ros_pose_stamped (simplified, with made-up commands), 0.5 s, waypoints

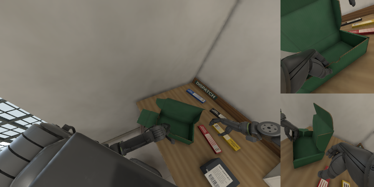R 483 -299 171, -22 26 -94, 75 66 0, 50, tips 13 8 105, 18 71 105, 3 71 105, -10 71 102, -23 73 92. L 396 -61 58, -3 -31 -95, -100 8 0, 0, tips 12 -33 104, 17 -43 105, 3 -43 104, -11 -42 102, -23 -41 92. Base. Head 24 49. Camera 124 29 731, 59 26 -76, 40 -92 0
right_pose: {position: {x: 0.4825, y: -0.2992, z: 0.1707}, orientation: {x: -0.403, y: -0.899, z: -0.072, w: 0.157}}
right_gripper: {position: 0.0500}
right_thumb: {thumb_x: 0.0126, thumb_y: 0.0080, thumb_z: 0.1047}
right_index: {index_x: 0.0176, index_y: 0.0708, index_z: 0.1050}
right_middle: {middle_x: 0.0031, middle_y: 0.0705, middle_z: 0.1055}
right_ring: {ring_x: -0.0104, ring_y: 0.0711, ring_z: 0.1023}
right_little: {little_x: -0.0234, little_y: 0.0726, little_z: 0.0917}
left_pose: {position: {x: 0.3956, y: -0.0612, z: 0.0579}, orientation: {x: 0.672, y: -0.724, z: 0.105, w: 0.115}}
left_gripper: {position: 0.0000}
left_thumb: {thumb_x: 0.0125, thumb_y: -0.0333, thumb_z: 0.1042}
left_index: {index_x: 0.0166, index_y: -0.0433, index_z: 0.1055}
left_middle: {middle_x: 0.0031, middle_y: -0.0432, middle_z: 0.1037}
left_ring: {ring_x: -0.0106, ring_y: -0.0417, ring_z: 0.1023}
left_little: {little_x: -0.0230, little_y: -0.0412, little_z: 0.0920}
base: {forward: 0.0000, left: 0.0000, turn_left: 0.000}
head: {pan: 0.411, tilt: 0.864}

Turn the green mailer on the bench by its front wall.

right_pose: {position: {x: 0.4826, y: -0.2993, z: 0.1706}, orientation: {x: -0.403, y: -0.899, z: -0.071, w: 0.157}}
right_thumb: {thumb_x: 0.0125, thumb_y: 0.0076, thumb_z: 0.1047}
right_index: {index_x: 0.0174, index_y: 0.0712, index_z: 0.1049}
right_middle: {middle_x: 0.0031, middle_y: 0.0707, middle_z: 0.1055}
right_ring: {ring_x: -0.0104, ring_y: 0.0709, ring_z: 0.1023}
right_little: {little_x: -0.0233, little_y: 0.0727, little_z: 0.0917}
left_pose: {position: {x: 0.3947, y: -0.0812, z: 0.0581}, orientation: {x: 0.733, y: -0.662, z: 0.115, w: 0.102}}
left_thumb: {thumb_x: 0.0147, thumb_y: -0.0595, thumb_z: 0.0912}
left_index: {index_x: 0.0157, index_y: -0.0271, index_z: 0.0974}
left_middle: {middle_x: 0.0036, middle_y: -0.0388, middle_z: 0.1015}
left_ring: {ring_x: -0.0093, ring_y: -0.0362, ring_z: 0.0999}
left_little: {little_x: -0.0231, little_y: -0.0393, little_z: 0.0910}
base: {forward: 0.0000, left: -0.0001, turn_left: 0.000}
